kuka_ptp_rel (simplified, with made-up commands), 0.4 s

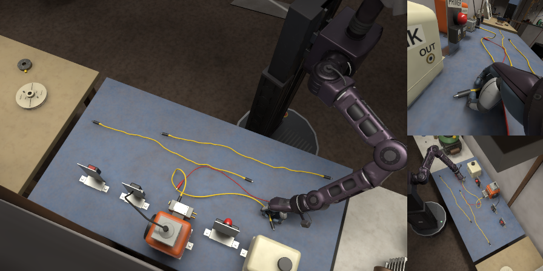R joints 97 15 133 104 10 12 -44, 230 -554 7, 11 -45 -89, -97 -25 1, 9, tips 14 24 90, 15 54 92, 5 36 62, -9 33 57, -18 33 49. Torso joints 637. Base. Camera 180 -891 1197, -27 32 -91, 74 68 2

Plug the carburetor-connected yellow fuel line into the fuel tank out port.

PTP_REL {A1 7.15, A2 -0.05, A3 -1.38, A4 11.63, A5 -6.95, A6 -12.92, A7 -7.66}
GRIP(8.2)
SET_ring({ring_x -0.1, ring_y 0.1, ring_z -1.9})
